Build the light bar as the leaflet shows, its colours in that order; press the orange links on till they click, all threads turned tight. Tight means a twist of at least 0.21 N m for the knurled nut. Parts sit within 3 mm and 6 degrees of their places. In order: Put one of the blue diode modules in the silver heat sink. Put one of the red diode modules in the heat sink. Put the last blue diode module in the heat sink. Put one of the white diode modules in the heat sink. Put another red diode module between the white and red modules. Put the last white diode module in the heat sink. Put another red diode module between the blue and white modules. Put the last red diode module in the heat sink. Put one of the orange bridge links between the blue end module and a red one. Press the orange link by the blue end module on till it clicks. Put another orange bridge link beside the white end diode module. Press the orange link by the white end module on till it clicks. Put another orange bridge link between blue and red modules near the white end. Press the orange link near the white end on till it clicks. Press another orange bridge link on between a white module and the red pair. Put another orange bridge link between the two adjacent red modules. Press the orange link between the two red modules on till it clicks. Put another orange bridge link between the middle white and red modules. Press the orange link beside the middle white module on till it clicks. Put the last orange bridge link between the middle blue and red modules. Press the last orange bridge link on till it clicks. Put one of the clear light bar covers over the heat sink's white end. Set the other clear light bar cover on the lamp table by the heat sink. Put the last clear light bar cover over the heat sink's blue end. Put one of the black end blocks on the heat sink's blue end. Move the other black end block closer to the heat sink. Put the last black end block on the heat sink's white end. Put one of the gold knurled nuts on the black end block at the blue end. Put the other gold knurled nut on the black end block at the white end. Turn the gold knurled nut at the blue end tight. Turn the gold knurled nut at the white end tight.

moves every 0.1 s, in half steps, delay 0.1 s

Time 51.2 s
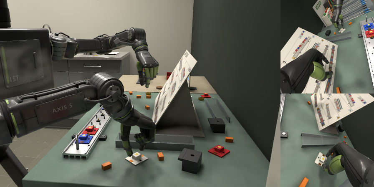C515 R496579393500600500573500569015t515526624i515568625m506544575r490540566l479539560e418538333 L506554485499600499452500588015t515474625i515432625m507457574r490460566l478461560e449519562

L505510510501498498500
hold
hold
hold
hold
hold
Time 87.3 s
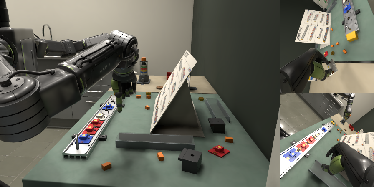C515 R483556422500600500494500600015t515525624i515568625m507543574r490540566l479539560e448529338 L486557589533593517453500589007t515469624i516438625m507455562r490458556l478458551e394526580

hold
L494488489500502500500
L488480474500506500500
L479482445500510500500
L470488418500516500500t505468486r500499499
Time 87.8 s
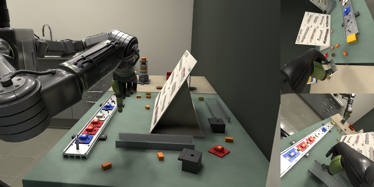C515 R483557422500600499494501600015t515525624i515568625m507543574r490540566l479539560e449529338 L486556586533593516455500590007t515469624i516438625m507455562r490458556l478458551e393526580

L465492403500522500500
L463496396500526500500
L463498393500528500500
L465500395500530500500
L465506395500530500500e497502500
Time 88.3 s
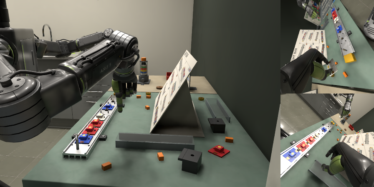C515 R483557422500600499494501600015t515525624i515568625m507543574r490540566l479539560e449529338 L476554557536593509478500598007t516469624i516438625m507455562r490457556l478458551e386526582

L465514397498530499500e504504498
L467526402497528500500e508512497
L468544409499528502500e508518497
L477564429500524500500
L484574454498518499500
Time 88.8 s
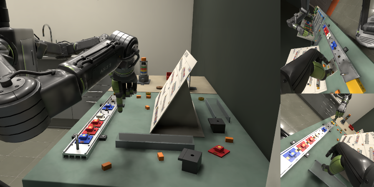C515 R483557422500600500494500600015t515525624i515568625m507543574r490540566l479539560e449529338 L468563530537593498505500600007t516469624i516438625m507455562r490457556l478458551e387529581

L490560478497510500500
L495538493
L498516499500502500500
L498504499
hold
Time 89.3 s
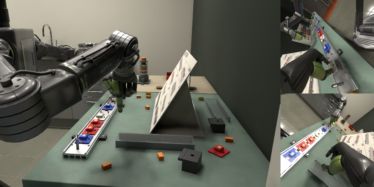C515 R483557422500600500494500600015t515525624i515568625m507543574r490540566l479539560e449529338 L466575525537593495512501599007t516469624i516438625m507455562r490457556l478458551e387534580

L499498502
L499498502500498500500
L497500503500492500500
L495502503500488500500
L496506502501490498500
L498508499
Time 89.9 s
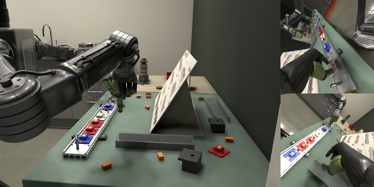C515 R483557422500600500494500600015t515525624i515568625m507543574r490540566l479539560e449529338 L466576526537593497508500600007t516469624i516438625m507455562r490457556l478458551e386533580

L498510499
L498510499
L498510499
L497510500
L499510502
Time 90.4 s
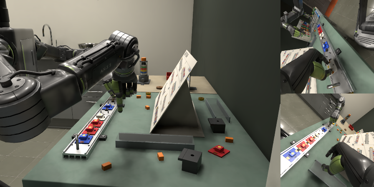C515 R483557422500600500494500600015t515525624i515568625m507543574r490540566l479539560e449529338 L466578526537593498505500600007t516469624i516438625m507455562r490457556l478458551e385534580

L499510502
L499508502
L497508500
hold
hold
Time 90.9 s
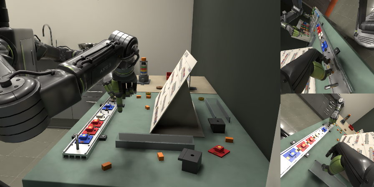C515 R483557422500600500494500600015t515525624i515568625m507543574r490540566l479539560e449529338 L466581526538593498505500600007t515469624i516438625m507455562r490457556l478458551e385535580

L500498500500500500500
hold
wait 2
L498498499
hold
hold
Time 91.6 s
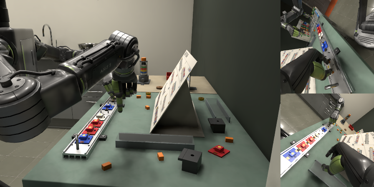C515 R483557422500600500494500600015t515525624i515568625m507543574r490540566l479539560e449529338 L466580526538593498505500600007t516469624i516438625m507455562r490457556l478458551e385535580

hold
L499504502t503475490i504524490
L499508502499500502500t501491498i501508498
Lt500501500i500499500
Lt501503500i501497500
L500498500t501505500i501496500
L498488499i500497500
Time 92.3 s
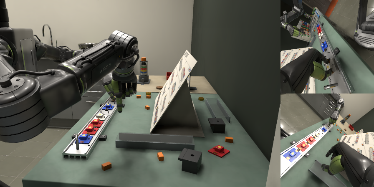C515 R483557422500600500494500600015t515525624i515568625m507543574r490540566l479539560e449529338 L466581526537593497505501600009t515470624i515436625m507455562r490457556l478458551e385535580

L498476499
L502466501500498500500m500501505r500501502l500501501
L519454509500484503500t499501500m500501506r500502506l501502505
L541446517502466507500i499499500m500500506r500502504l501502504
L560458526499454510500m499500506r500503504l501502504
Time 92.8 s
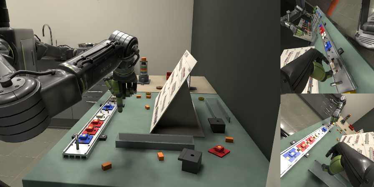C515 R483557422500600500494500600015t515525624i515568625m507543574r490540566l479539560e449529338 L468574527536593499500501600015t516474624i516433625m507456566r490458558l478459552e387533580

L573476532498448511500m499501505r500502503l500501504
L576488532496446510500r500501503l500500504
L574492530495444509500m500500502r500500502
L571494531495442509500m500500502r500500502
L570496532495442509500
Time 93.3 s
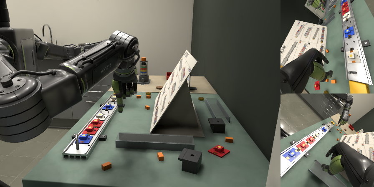C515 R483557422500600499494501600015t515525624i515568625m507543574r490540566l479539560e449529338 L485568535524596511458501591015t515475624i515432625m506457572r490461563l478461558e398533577

L569498531493442508500r500499501e548492481
L569498531491440508500r500499501
L567498532490442505500
L567498532490442505500
L569500534489442504500
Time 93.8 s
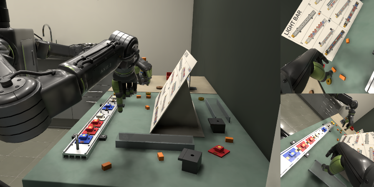C515 R483557422500600500494500600015t515525624i515568625m507543574r490540566l479539560e449529338 L506568545507599512413500550015t515475624i515431625m506457574r490460566l478461559e412532572

L570502535490442502500
L573506535490444502500
L575510536489446501500
L569526534490452499500
L557540529494458498500
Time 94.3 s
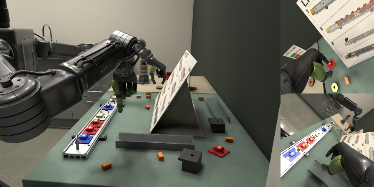C515 R483557422500600499494501600015t515525624i515568625m507543574r490540566l479539560e449529338 L526569554500600503400500498015t515475624i515431625m506457574r490460566l478461559e427530560

L531542516497474497500
L508534507498490499500
L497520503
hold
L497498500501500498500
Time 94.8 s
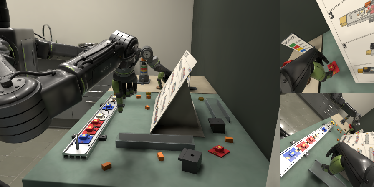C515 R483557422500600500494500600015t515525624i515568625m507543574r490540566l479539560e448529338 L534578558500600499403500477015t515475624i515431625m506457574r490460566l478461559e434532552

hold
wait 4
L496498502
hold
hold
hold
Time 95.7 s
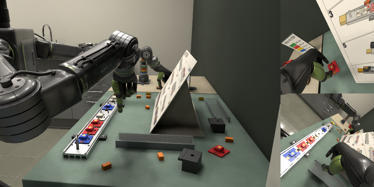C515 R483557422500600500494500600015t515525624i515568625m507543574r490540566l479539560e448529338 L534578559500600499403500477015t515475624i515431625m506457574r490460566l478461559e434533552

L498502499
L501506498
L501514498502500501500
L501518498
L500522500
L497522500
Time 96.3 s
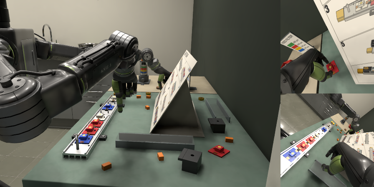C515 R483557422500600500494500600015t515525624i515568625m507543574r490540566l479539560e448529338 L535581558500600500403500477015t515475624i515431625m506457574r490460566l478461559e435533550

L497516500
L497508500
hold
hold
L498496499500498500500t500496500i500505500
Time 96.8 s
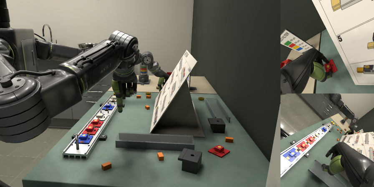C515 R483557422500600500494500600015t515525624i515568625m507543574r490540566l479539560e448529338 L535585559500600500403500477015t515475624i515432625m506457574r490460566l478461559e435535549

L498494499
L498492499t500496500i501505500
Lt500497500i501505500
Lt500496500i501505500
Lt500494499i500507498
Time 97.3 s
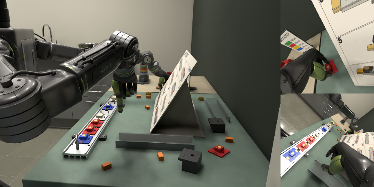C515 R483557422500600500494500600015t515525624i515568625m507543574r490540566l479539560e448529338 L535585558500600500403500476009t515471624i516436626m506457574r490460566l478461559e435535549

Lt502482494i503518493m500500497r500499498l501500498
Lt503470487i505528486r500500497
L497498500t504468486i506530485m500500497l501500497
Lt503468486i505531485m500500497r500500497
L497496500t504468486m500500497r500500497l500500498
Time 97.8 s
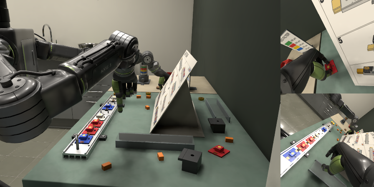C515 R483557422500600500494500600015t515525624i515568625m507543574r490540566l479539560e448529338 L535585558500600500403500476006t515469624i516439625m506457571r491460563l479461557e435535549

L497482500m500500497l500500498e503486503
L494464498500504500500m500500497r499500497l500499498
L479442490500518500500
L463426478500536500500m500500497r500499497l500499498
L444432467498548499500
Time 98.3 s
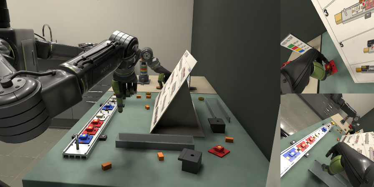C515 R483557422500600500494500600015t515525624i515568625m507543574r490540566l479539560e448529338 L534580558500600500402500479006t515469624i516438625m506457567r490460559l479460554e433532553

L428448455498554499500
L420468451500556500500m500499498r499499499l500499499
L422478450500558500500
L423488448499560502500e462504528
L423492448499562502500m500499499r500499499
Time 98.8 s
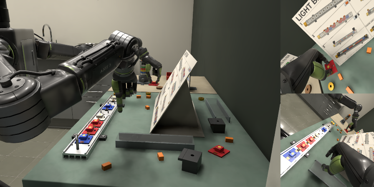C515 R483557422500600500494500600015t515525624i515568625m507543574r490540566l479539560e448529338 L515566545501600500405501531006t515469624i516438625m506456563r490458557l478459552e420532566

L422496450499564502500
L422498450500564500500
L423500448500562500500
L424498450499562502500
L423500448500562503500
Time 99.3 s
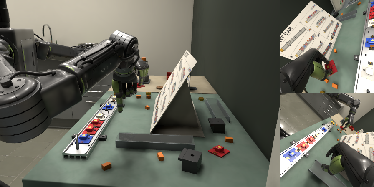C515 R483557422500600500494500600015t515525624i515568625m507543574r490540566l479539560e449529338 L495565531501600500438500579007t515469624i516438625m506455563r490458556l478458551e413534570

L420500446502560501500
L417504446499558502500e492504503
L417510446499556502500
L424526450500550500500
L435542456499544502500
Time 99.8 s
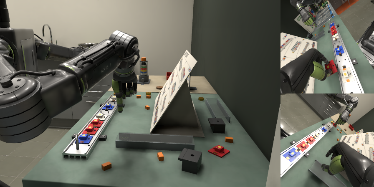C515 R483557422500600500494500600015t515525624i515568625m507543574r490540566l479539560e449529338 L474566517500600500489500599007t515469624i516438625m506455563r490458556l478458551e410536571

L461542474499526502500
L485534490499512502500
L496518499
hold
hold
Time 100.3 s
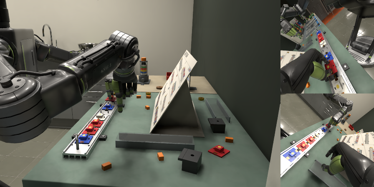C515 R483557422500600500494500600015t515525624i515568625m507543574r490540566l479539560e449529338 L465575510500600500512500599007t515469624i516438625m506455563r490458556l478458551e409541570

hold
L498498499500502500500
L500502497500504500500
L500506497500504500500
L498508499
L498508499
